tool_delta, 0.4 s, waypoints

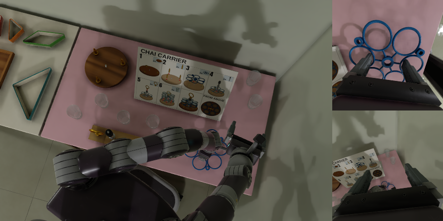R 266 1083 202, 32 64 70, 91 0 -42, 94. L 171 1463 196, 1 100 0, -45 0 -89, 84. Base. Camera 1510, 0 97 25, 100 0 0

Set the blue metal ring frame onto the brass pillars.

R500500500 L411456397499500512490 B499502500
